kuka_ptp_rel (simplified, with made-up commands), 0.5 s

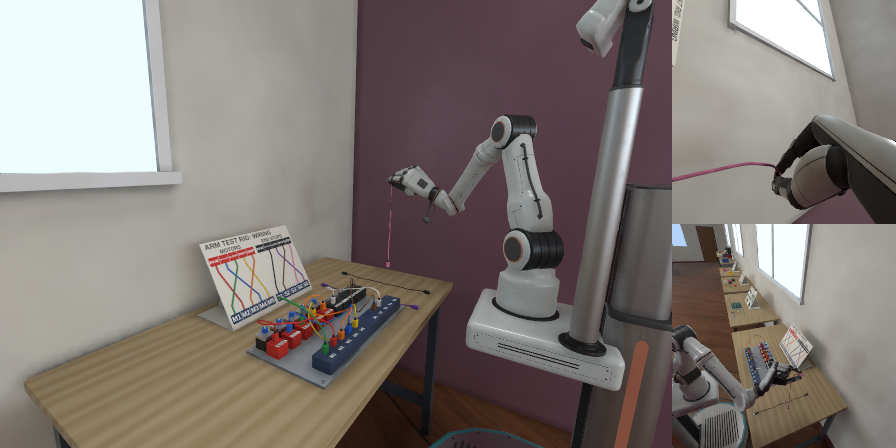R joints 49 16 118 -14 -102 13, 636 -357 455, 90 -43 1, 30 65 69, 0, tips 20 53 177, 25 80 179, 9 64 89, -14 61 79, -31 60 72. Torso joints 520. Base. Camera 69 1027 533, 52 -83 -19, -85 -53 2

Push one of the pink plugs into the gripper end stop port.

PTP_REL {A1 -23.95, A2 6.57, A3 -5.88, A4 45.84, A5 9.47, A6 -23.90}
GRIP(0.5)
